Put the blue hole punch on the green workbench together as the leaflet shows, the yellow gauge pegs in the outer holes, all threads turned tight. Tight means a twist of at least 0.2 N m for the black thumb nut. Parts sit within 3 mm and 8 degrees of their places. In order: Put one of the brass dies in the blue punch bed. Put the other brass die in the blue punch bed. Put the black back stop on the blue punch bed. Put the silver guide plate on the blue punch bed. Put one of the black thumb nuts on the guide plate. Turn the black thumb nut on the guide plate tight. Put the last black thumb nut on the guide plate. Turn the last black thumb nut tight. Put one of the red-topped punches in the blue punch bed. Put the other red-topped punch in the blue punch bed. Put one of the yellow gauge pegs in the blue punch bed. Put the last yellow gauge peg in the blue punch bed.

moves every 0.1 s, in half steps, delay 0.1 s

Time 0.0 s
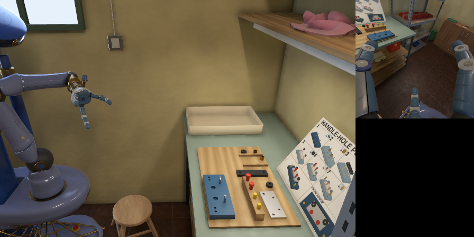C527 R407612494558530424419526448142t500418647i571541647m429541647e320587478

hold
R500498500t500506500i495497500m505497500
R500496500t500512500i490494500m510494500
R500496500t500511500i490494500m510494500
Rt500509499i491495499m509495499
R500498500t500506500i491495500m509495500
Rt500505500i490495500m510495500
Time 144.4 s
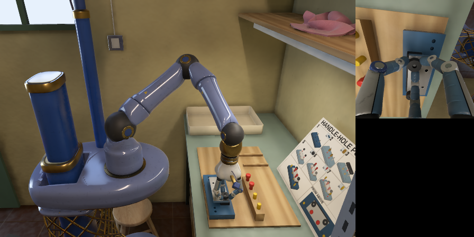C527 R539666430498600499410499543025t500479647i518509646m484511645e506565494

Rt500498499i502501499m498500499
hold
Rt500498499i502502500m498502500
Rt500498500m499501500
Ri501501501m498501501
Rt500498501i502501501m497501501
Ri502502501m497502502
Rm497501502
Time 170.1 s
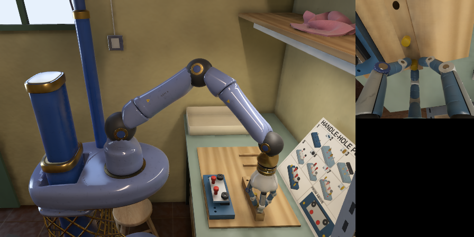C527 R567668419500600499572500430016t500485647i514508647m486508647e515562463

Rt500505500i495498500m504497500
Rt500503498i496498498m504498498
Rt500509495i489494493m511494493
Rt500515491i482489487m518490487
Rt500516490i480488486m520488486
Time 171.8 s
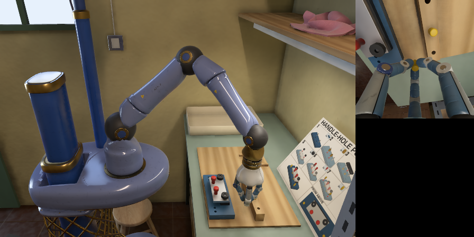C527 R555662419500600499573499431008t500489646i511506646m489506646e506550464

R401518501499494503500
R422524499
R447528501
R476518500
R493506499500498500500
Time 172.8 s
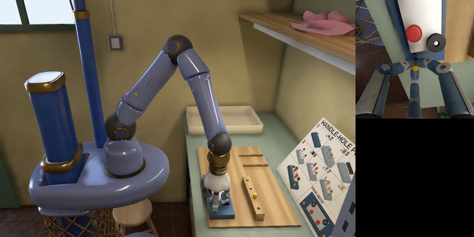C527 R528668419500600499576499435008t500489646i511506646m489506646e497542461

R503510501
R502510499499500498500
R500510500
R500510500
R500506500
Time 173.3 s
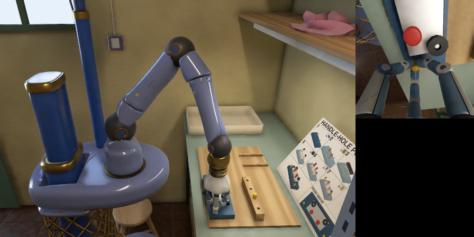C527 R529671419500600498576498435008t500489646i511506646m489506646e499544461

hold
hold
Rt500511494i485492491m514491491
Rt500504498i495497497m505497497
Rt500499500i501500500m500501500
Rt500499500i501500500m499501500
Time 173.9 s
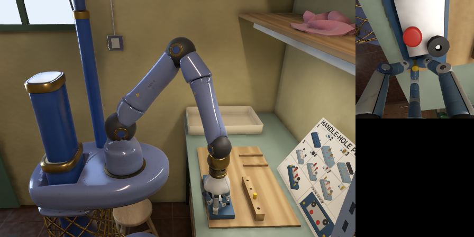C527 R529671419500600498576498435009t500488646i511506646m489506646e499544460

Rt500498500i501501500m499501500
Rt500498500i501501500m498501500
Rt500495500i504503500m496502500
Rt500495500m496502500
hold
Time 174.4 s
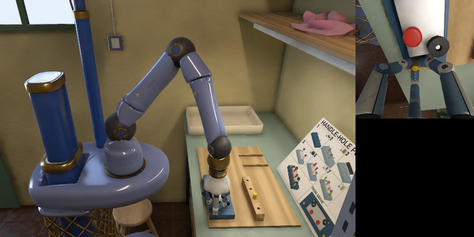C527 R529671419500600498576498435014t500485646i513507647m487508646e499544460

Rt500498500
hold
hold
R500482500
R503462501498502496500
R514454507495504480500
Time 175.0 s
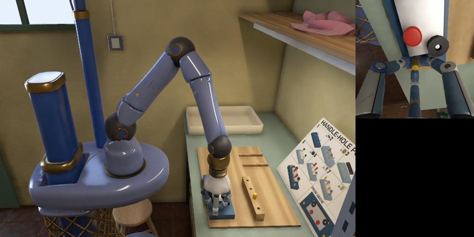C527 R529670419501600498576498435023t500480646i517510647m483510646e498543461

R533454513494508463500
R557456522495516456500
R581462530496522460500
R598474533503524479500e512510534
R606486536511524499500e558544570
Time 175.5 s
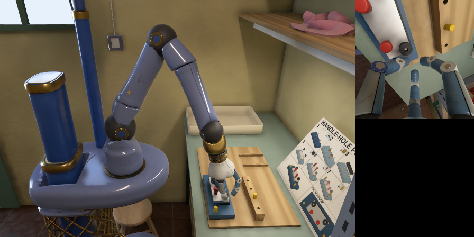C527 R542658423529595491564474427023t500480646i517510647m483510646e485534459

R603502535514522524500e588576578
R585514526515520541500e602598556
R556526515512514539500
R530530508509508529500
R510518502505502515500
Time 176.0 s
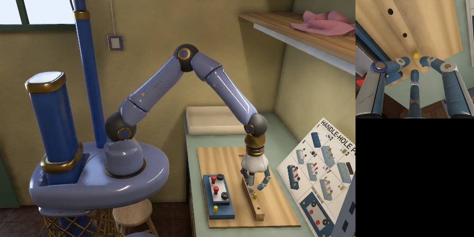C527 R565660431506600497551494414023t500480646i517510647m483510646e506554474

R503508501502500504500
hold
hold
hold
R501510497
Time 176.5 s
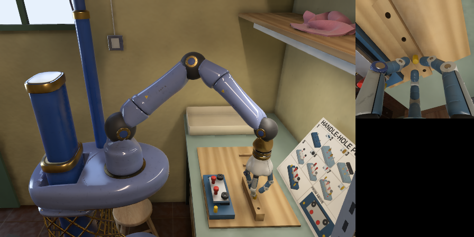C527 R567662431500600499550500414023t500480646i517510647m483510646e510559474

R501522497
R502524499
R502520499
R500512500
hold
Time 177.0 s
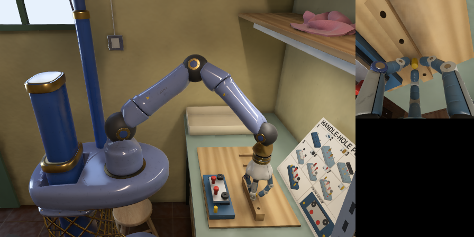C527 R567667431500600499550500414023t500480646i517510647m483510646e512561473

hold
Rt500503500i497498500m502499500
Rt500505500i496497500m504498500
Ri495497500
Rt500505500i495497500m504497500
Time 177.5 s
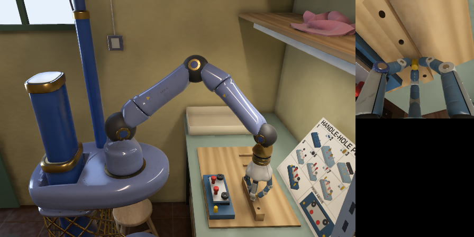C527 R567667431500600499550500414019t500483647i515509647m485509647e513561473

Rt500505500i495497500m504497500
Rt500505500i497499500m504497500
Rt500501499i497498498m502499499
Rt500507496i490494494m509495495
Rt500513493i483490489m516491490
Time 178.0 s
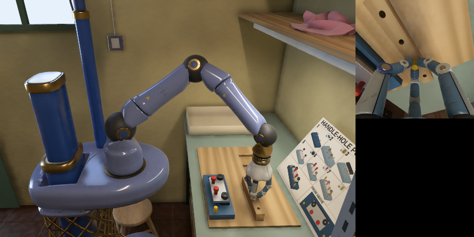C527 R567667431500600499551499414011t500487647i511507647m488507647e512561473

Rt500516491i479488486m520489487
hold
Rt500513493i483490489m517491489
Rt500510495i486491492m514492492
hold
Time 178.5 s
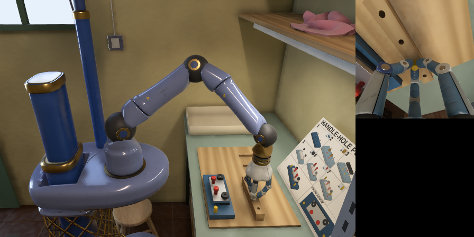C527 R567667431500600499550499414008t500488646i510506647m489506646e513561473

Ri486491491
R500496500
R498478501
R492456506
R469442528500504500500
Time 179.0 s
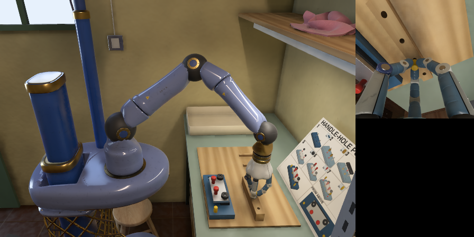C527 R567664431500600499551499414008t500488646i510506647m489506646e512560473

R443442552500508500500t500511494i485491491m515492491
R423458570500512500500t500513493i483490489m517490489e423444548
R411480578501514502500t500515492i481489487m518489487
R408500582501514502500i480488487m519489487
R408516582501512502500
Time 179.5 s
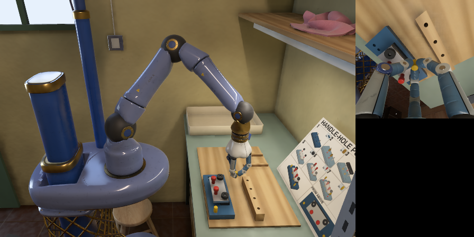C527 R548654448501600500542499409008t500488646i510506646m489506646e494546482

R412534580501512502500
R421548571501512502500t500513493i483490489m516491490
R444554549501508502500t500514492i482489488m518490488
R468552526501504502500t500515491i481488486m519489487e514516520
R487534511
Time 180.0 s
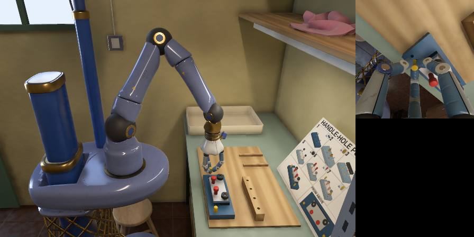C527 R529665465501600500533500406008t500488646i510506646m489506646e481541489

Ri481488487
R500500500t500513494i484490490m516491490
Rt500511495i487492492m513493492
hold
R500500500
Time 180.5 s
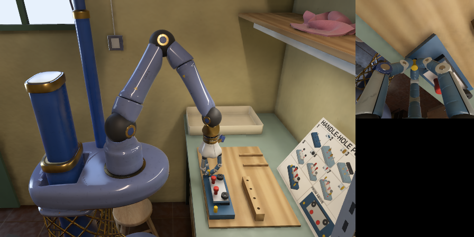C527 R528668466501600500533500406008t500488646i510505646m489506646e483543491

hold
R501502497
R504504494503500501500
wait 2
R498504501
R500508500
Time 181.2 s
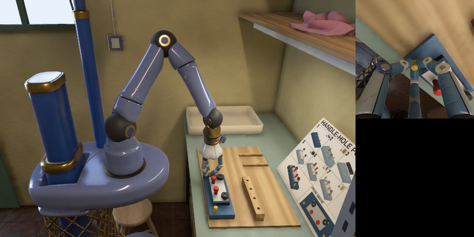C527 R529669465500600501533501406008t500488646i510505646m489506646e484543490

R499510498
R500510500
R500506500
hold
hold
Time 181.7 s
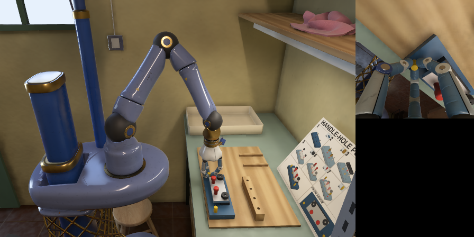C527 R529671465500600501533501406008t500488646i510505646m489506646e486544490

Rt500509496i490494494m510494494
Rt500503498i496498498m504498498
Rt500499500i501500500m499500500
Rt500499500i501500500m499501500
Rt500498500i501501500m499501500
Rt500498500i502501500m498501500
Rt500495500i505503500m496502500
Rm496502500
Rm498502500
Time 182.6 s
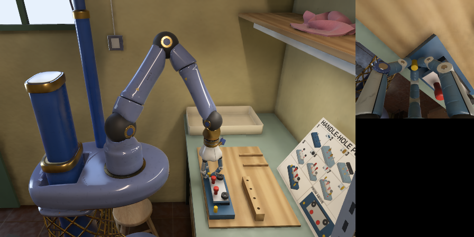C527 R528671465500600501533501406015t500484647i513507647m486508646e486544490

Rm499501500
hold
hold
R500466500
R503432505501500497500t500498500i502501500m498501500
R508416525505500487500t500495500i504502500m496502500
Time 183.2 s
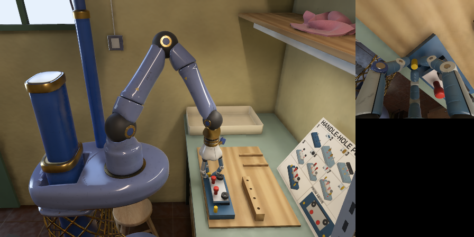C527 R528670465500600501533501406023t500481647i517509647m483510646e484542490

R516412548508500474500t500498500i502501500m498501500
R523418567510502466500t500494500i505503500m494503500e402452458
R525432576513502463500t500498500i502502500m498501500
R523456567510500466500t500493500i506504500m494504500
R516476548508500474500t500492500i507504500m493504500
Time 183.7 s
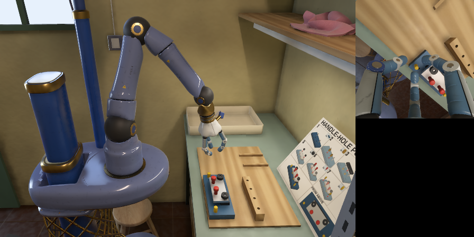C527 R534647479524597509533501405034t500475647i522512647m478512646e461530480

R510488526505500487500
R504496509502500495500t500497500
hold
hold
hold
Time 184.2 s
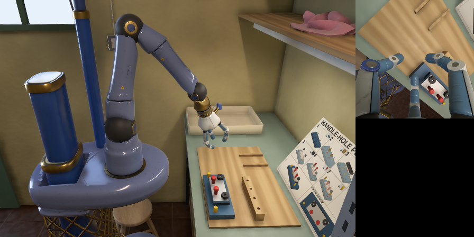C527 R537644486536593512533500405050t500467647i528516647m472516646e457528476

hold
hold
hold
hold
hold
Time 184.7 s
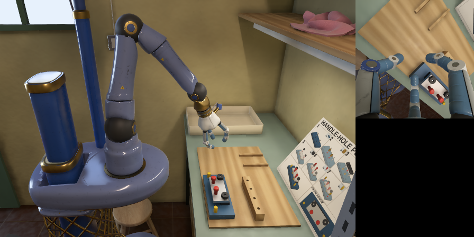C527 R537644486536593512533500405050t500467647i528516647m471516646e457528476

hold
hold
hold
hold
hold
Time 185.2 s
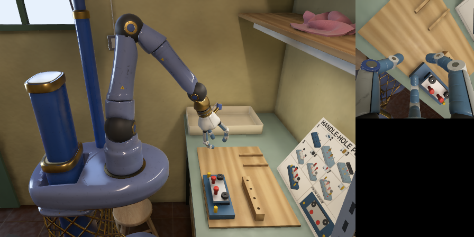C527 R537644486536593512533500405050t500467647i528516647m471516646e457528476

done
